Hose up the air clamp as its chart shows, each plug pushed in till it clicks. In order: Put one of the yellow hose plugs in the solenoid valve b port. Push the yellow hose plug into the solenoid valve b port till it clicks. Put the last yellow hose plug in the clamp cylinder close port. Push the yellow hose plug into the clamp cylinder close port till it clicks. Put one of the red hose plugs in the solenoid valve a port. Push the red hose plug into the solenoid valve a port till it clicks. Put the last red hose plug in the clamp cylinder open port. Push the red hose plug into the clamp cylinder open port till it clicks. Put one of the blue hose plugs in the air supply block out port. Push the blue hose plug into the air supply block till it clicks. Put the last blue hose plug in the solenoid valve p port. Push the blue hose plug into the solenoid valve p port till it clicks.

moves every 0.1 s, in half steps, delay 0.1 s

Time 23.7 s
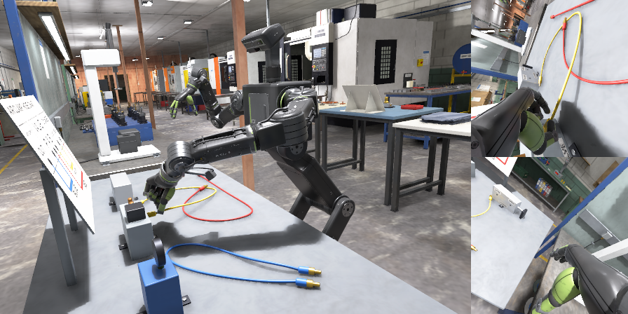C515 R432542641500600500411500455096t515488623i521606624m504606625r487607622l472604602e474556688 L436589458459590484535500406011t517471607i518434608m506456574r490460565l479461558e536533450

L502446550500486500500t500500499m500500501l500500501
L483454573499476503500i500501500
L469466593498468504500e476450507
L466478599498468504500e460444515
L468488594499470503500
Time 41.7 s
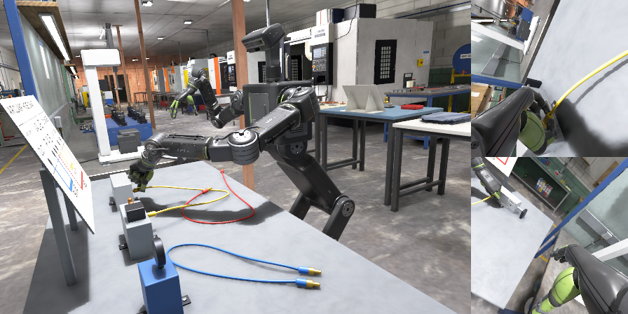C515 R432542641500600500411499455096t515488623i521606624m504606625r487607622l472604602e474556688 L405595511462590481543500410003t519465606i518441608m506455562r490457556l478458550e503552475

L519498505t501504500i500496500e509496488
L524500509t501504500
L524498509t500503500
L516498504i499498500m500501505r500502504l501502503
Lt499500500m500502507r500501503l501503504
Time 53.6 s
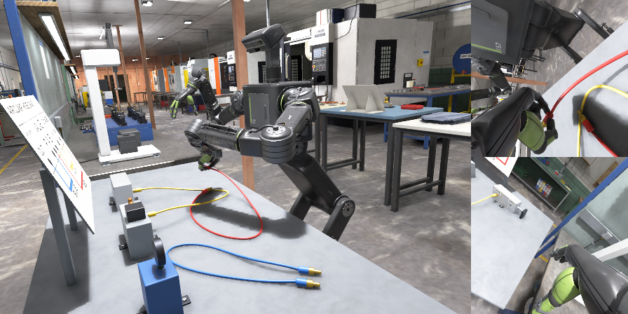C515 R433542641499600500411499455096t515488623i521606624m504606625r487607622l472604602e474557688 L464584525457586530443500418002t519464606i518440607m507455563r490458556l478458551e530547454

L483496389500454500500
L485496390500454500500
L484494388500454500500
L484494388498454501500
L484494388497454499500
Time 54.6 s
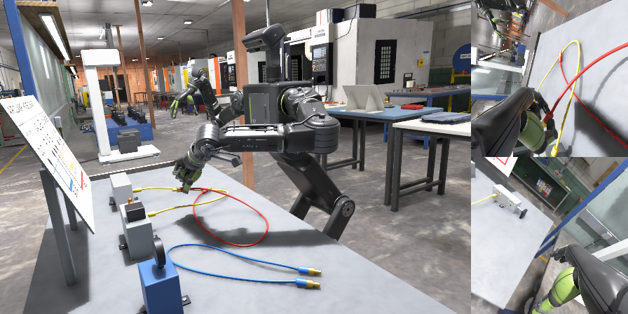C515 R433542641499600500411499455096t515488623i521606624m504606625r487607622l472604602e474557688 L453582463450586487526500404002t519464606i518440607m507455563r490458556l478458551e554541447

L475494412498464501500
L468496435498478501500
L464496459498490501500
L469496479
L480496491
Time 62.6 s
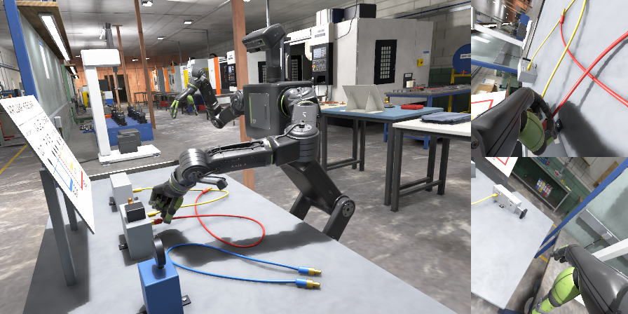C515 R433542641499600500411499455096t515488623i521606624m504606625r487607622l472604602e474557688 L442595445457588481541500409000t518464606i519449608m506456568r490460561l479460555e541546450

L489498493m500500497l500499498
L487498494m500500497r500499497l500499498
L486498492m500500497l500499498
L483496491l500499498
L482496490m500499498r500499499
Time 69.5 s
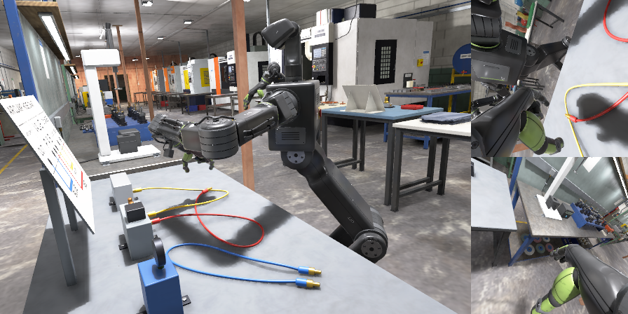C515 R530542670499600500406499535096t515488623i521606624m504606625r487607622l472604602e592557672 L460578516494587550401500489046t515495623i515411624m506457574r490459566l478461560e483536436

B496511461
B497508471
B498505481
L501498502 B499503492
hold
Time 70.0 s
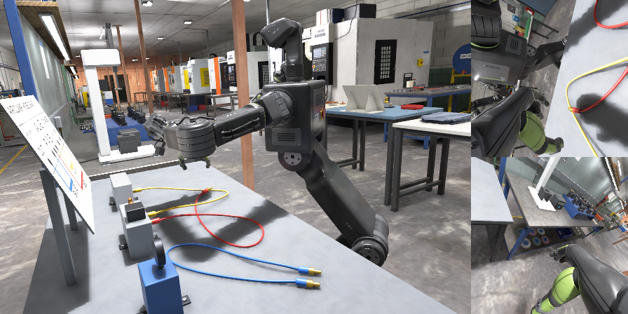C515 R542542668499600500410499544096t515488623i521606624m504606625r487607622l472604602e604557664 L457578522499587550400499499046t515495623i515411624m506457574r490459566l478461560e472536440

hold
hold
hold
L510498497500508500500
L520500495500518500500
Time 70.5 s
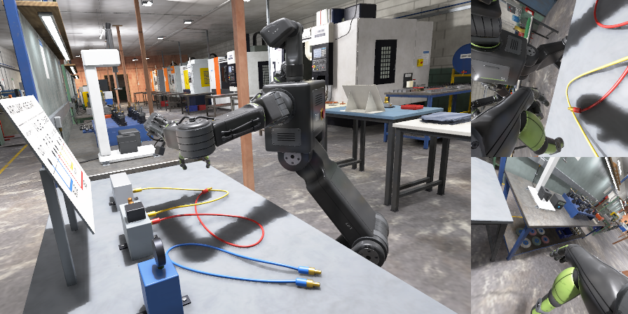C515 R542542669499600500410499544096t515488623i521606624m504606625r487607622l472604602e604557664 L458577522500587550400499501046t515495623i515411624m506457574r490459566l478461560e472536440

L531508493502532499500
L537520492502544499500
L534536494502552499500
L527550495502552499500
L519556496500542500500
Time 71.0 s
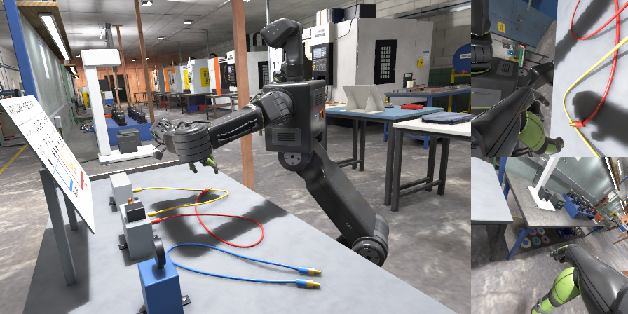C515 R542542669499600500410499544096t515488623i521606624m504606625r487607622l472604602e604557664 L467585520521586547409500541046t515495623i515411624m506457574r490459566l478461560e468542445

L512554497500528500500
L506542499500514500500
L503528498
L502512499
L502502499501500502500
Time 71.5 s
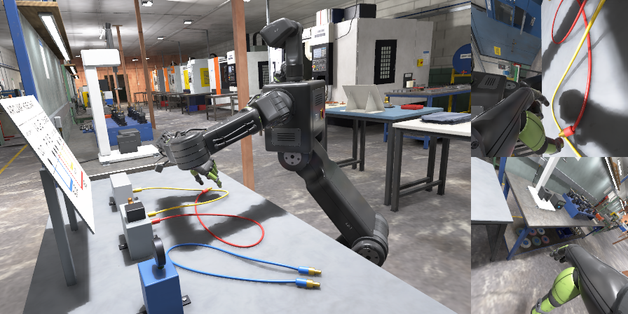C515 R542542669499600500410499544096t515488623i521606624m504606625r487607622l472604602e604557664 L469595520527586544415500552046t515495623i515411624m506457574r490459566l478461560e466546449

hold
hold
L499500498
L496504498500502500500
L495508496500504500500
L496508498
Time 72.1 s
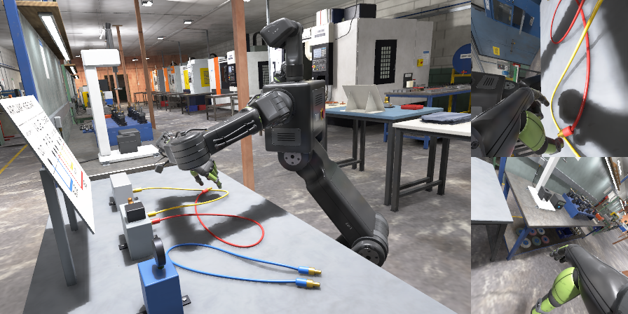C515 R542542669499600500410499544096t515488623i521606624m504606625r487607622l472604602e604557664 L468596519527586544416499554046t515495623i515411624m506457574r490459566l478461560e466546449

L495506499500502500500
L495506499500504500500
L496506498
L496508498500502500500
L496508498500502500500
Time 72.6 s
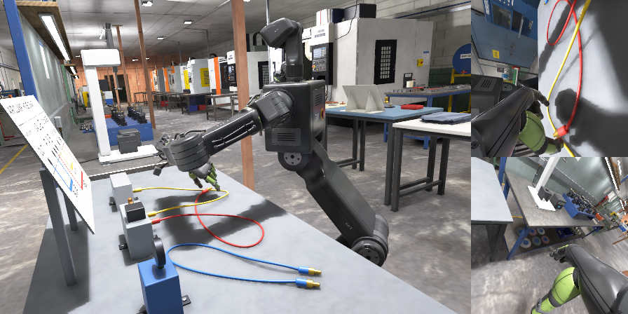C515 R542542669499600500410499544096t515488623i521606624m504606625r487607622l472604602e604557664 L467598519528586543417499556046t515495623i515411624m506457574r490459566l478461560e466547450

L499506498
L499506498e497494502
L500508500
L502506499
L502508499
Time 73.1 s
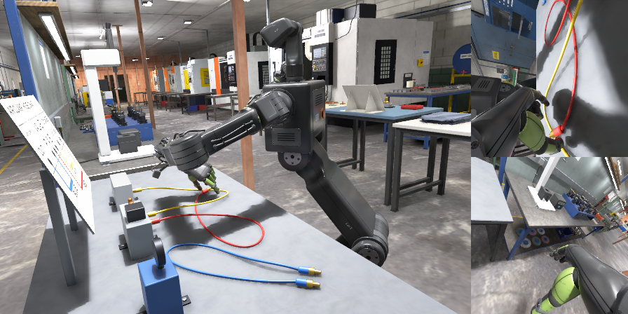C515 R542542669499600500410499544096t515488623i521606624m504606625r487607622l472604602e604557664 L467601519528586543417499556046t515495623i515411624m506457574r490459566l478461560e465547450

L501506497
L501506497
L502504499
L500504500
L500504500
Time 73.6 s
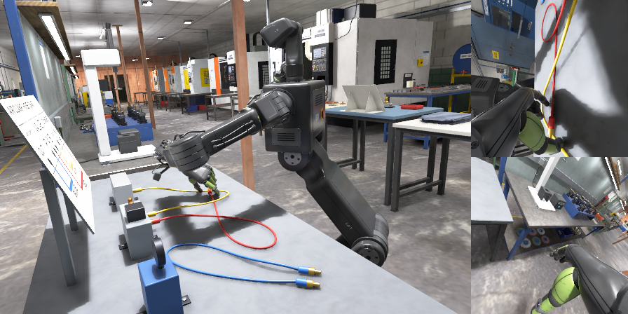C515 R542542669499600500410499544096t515488623i521606624m504606625r487607622l472604602e604557664 L467602519528586543417499556047t514496623i515411624m506457574r490459566l478461560e465548450

L500498500
hold
hold
hold
hold
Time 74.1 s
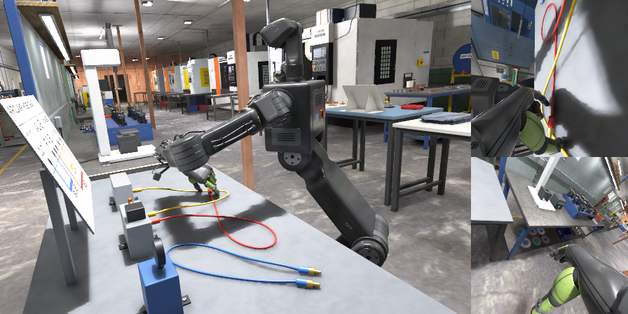C515 R542542669499600500410499544096t515488623i521606624m504606625r487607622l472604602e604557664 L467602519528586543417499556047t514496623i515411624m506457574r490459566l478461560e465548451

hold
L504502500t501499499i500502498
L508504502t501495493i500505492
L511508503497500499500t501490485
L513510502t502489485i501508486
L510510501t501490495i500505499
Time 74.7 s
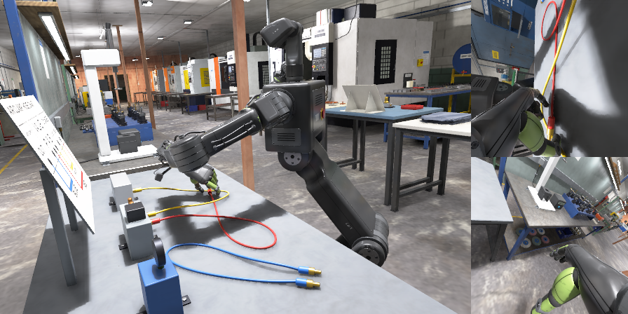C515 R542542669499600500410499544096t515488623i521606624m504606625r487607622l472604602e604557664 L469604520529586542417500556034t516486611i515418615m506457574r490459566l478461560e465549451

L507506500t500488500i501515495m500500497r500500497l501499498
L504504502t500498498i500503496m500499500r500500501l501500500
L499504503t501496495i502506494
L497504502t502498496i501503497m500500502l500500501
L497502502t502492498i501506499
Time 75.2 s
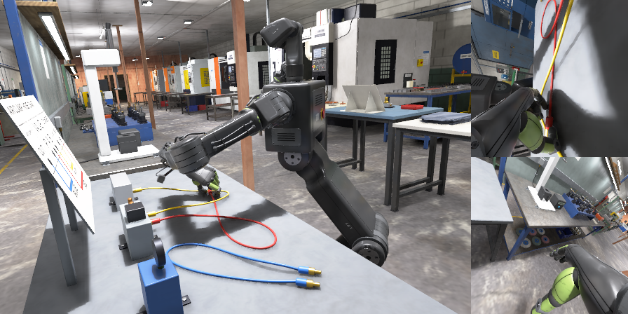C515 R542542669499600500410499544096t515488623i521606624m504606625r487607622l472604602e604557664 L469606520529586542417500556021t517478607i517428608m506456574r490460566l479461560e465549451

L495500503t501493500
L495500503t500492500i500505500
L495500503t500494500i500505500
L495500503
Lt500503500i501505500
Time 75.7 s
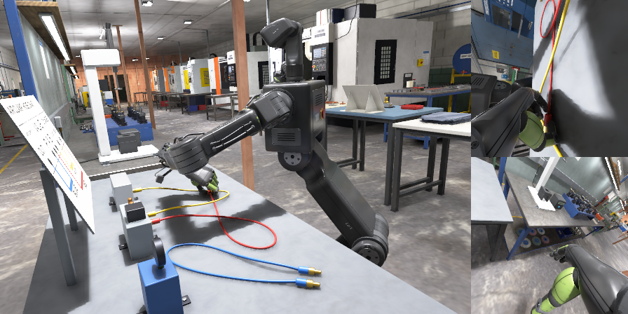C515 R542542669499600500410499544096t515488623i521606624m504606625r487607622l472604602e604557664 L468606521529586542417500556007t517468606i518435608m506457575r490459566l479461560e465550453

Lt500499498i501506498m500500499r500500499l500500499
Lt501490494i503514493m500500497r500500497l500500497
Lt502479489i504519488
Lt502482491i503516491m500500497r500500497l501500497
Lt501488495i501512495m500500497r500500497l501499497
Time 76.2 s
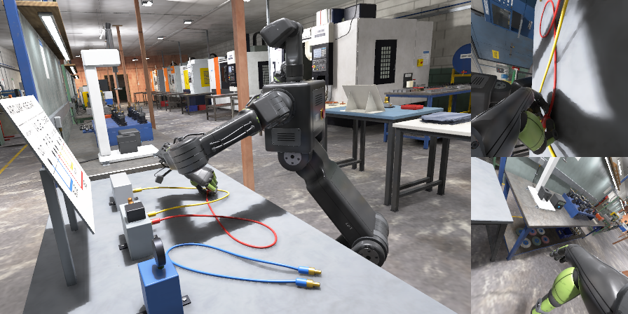C515 R542542669499600500410499544096t515488623i521606624m504606625r487607622l472604602e604557664 L467606521529586542417500556000t518464604i519443605m507457572r491460563l479461557e464550453

Lt501493498i501508498m500500497
Lt500493498i499508497m500500497r499500497l500500498
Lt501490496i496508497m500500497r499500497l500500498
Li500510496m500500497l500500498
Lt501491496i502508497m500500497r500499497l500499498
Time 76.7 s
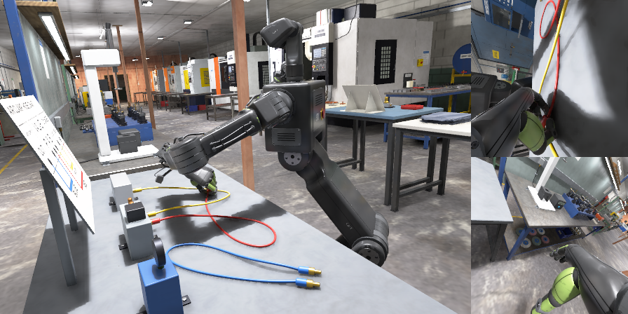C515 R542542669499600500410499544096t515488623i521606624m504606625r487607622l472604602e604557664 L468606522529586542417500556000t518464605i519444606m507457567r490460559l479460553e464550453

L500498500t501488493i502512494m500500497l500499498
L499494498t502485492i501513493
L499488498t502483490i501515491m500499498r500499499l500499499
L496478505502494499500t501487493i501512494m500499498r500499499l500499499
L489470513502488499500t501491495i502509496
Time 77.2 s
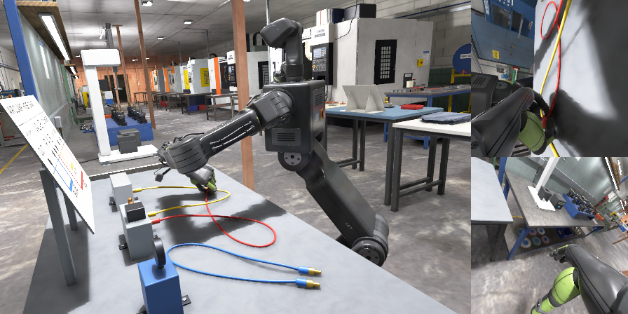C515 R542542669500600500410499544096t515488623i521606624m504606625r487607622l472604602e604557664 L467603522528586542416500555000t518464605i519445606m507456563r490458557l478458551e464549453

L477468528501474502500m500499499r500499499
L468470540501462502500t501490495
L462474546500456500500
L461480547502454499500
L462490549502454499500
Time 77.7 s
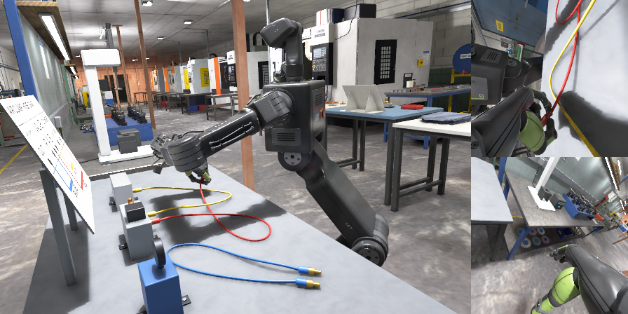C515 R542542669499600500410499544096t515488623i521606624m504606625r487607622l472604602e604557664 L458596533512586550403500523000t518464606i522446607m507455562r490457556l478458550e463548454

L462498549501454502500t501488493i499510494e495500508
L461504547501454502500t501490495i498508496e495500508
L462508546501456502500t501487493i500511494e495502508
L466518544501458502500t502485492i503513493
L468524540503460501500t502483490i503515491
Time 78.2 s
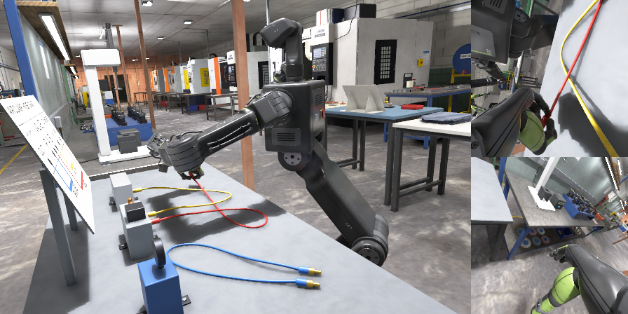C515 R542542669500600500410499544096t515488623i521606624m504606625r487607622l472604602e604557664 L447598547490586550402499481000t518464606i519445607m507455562r490457556l478458550e462550457

L475528532503468501500t502481489i503516490
L481526523501478502500t503479487i504518488
L490522511500488500500
L497512502t502482489i503515490r499499500
L502506499501498502500t501487493i502511494r499499499
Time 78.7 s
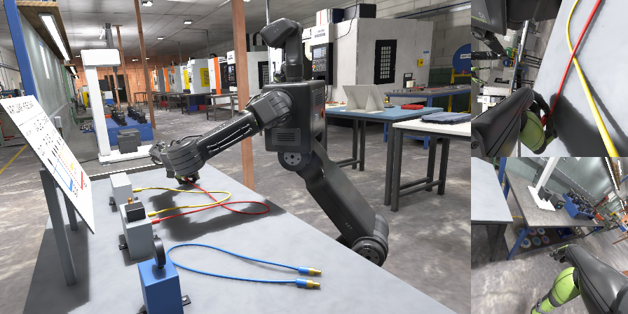C515 R542542669500600500410499544096t515488623i521606624m504606625r487607622l472604602e604557664 L442605552481586548407500464000t518463606i519446606m507455562r490457556l478458550e462553459

Lt501490495i502508496
hold
Li501509496
hold
Lt501487493i497509495
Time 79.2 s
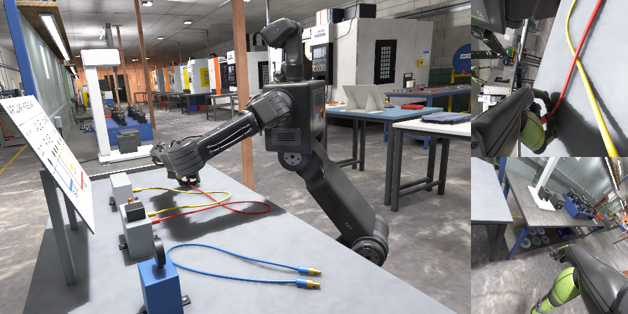C515 R542542669499600500410499544096t515488623i521606624m504606625r487607622l472604602e604557664 L442604553480585549407500463000t518464606i525448606m507455562r489457555l478458550e462553458

Lt501485491i497510494
Lt502483489i498512492
Lt502485491i501512493
Lt501489494i501509496
Li502508496
